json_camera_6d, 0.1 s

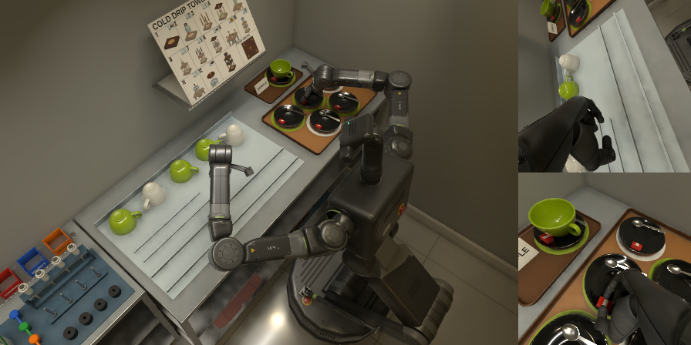R 209 -342 1779, -52 62 58, 43 -39 81, 5, tips 18 31 107, 18 60 109, 6 43 69, -10 41 61, -22 40 55. L -148 62 1339, -32 81 50, -21 45 -87, 13, tips 17 -27 107, 17 -67 108, 6 -43 74, -10 -40 66, -21 -39 60. Base. Camera 1284, 0 -58 -81
{"right": {"position": [0.209, -0.342, 1.779], "rotation": [-0.736, -0.674, 0.063, 0.431, -0.394, 0.812], "gripper": 0.005, "thumb": [0.018, 0.031, 0.107], "index": [0.018, 0.060, 0.109], "middle": [0.006, 0.043, 0.069], "ring": [-0.010, 0.041, 0.061], "little": [-0.022, 0.040, 0.055]}, "left": {"position": [-0.148, 0.062, 1.339], "rotation": [0.925, 0.380, -0.021, -0.206, 0.452, -0.868], "gripper": 0.013, "thumb": [0.017, -0.027, 0.107], "index": [0.017, -0.067, 0.108], "middle": [0.006, -0.043, 0.074], "ring": [-0.010, -0.040, 0.066], "little": [-0.021, -0.039, 0.060]}, "base": [0.000, 0.000, 0.000]}

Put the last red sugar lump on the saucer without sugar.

{"right": {"position": [0.208, -0.339, 1.784], "rotation": [-0.736, -0.674, 0.063, 0.430, -0.394, 0.812], "gripper": 0.000, "thumb": [0.018, 0.033, 0.105], "index": [0.018, 0.056, 0.107], "middle": [0.006, 0.043, 0.069], "ring": [-0.010, 0.041, 0.061], "little": [-0.022, 0.040, 0.055]}, "left": {"position": [-0.148, 0.062, 1.339], "rotation": [0.925, 0.379, -0.021, -0.206, 0.453, -0.867], "gripper": 0.013, "thumb": [0.017, -0.027, 0.106], "index": [0.017, -0.067, 0.108], "middle": [0.006, -0.043, 0.074], "ring": [-0.010, -0.040, 0.066], "little": [-0.021, -0.039, 0.060]}, "base": [0.000, 0.000, 0.000]}
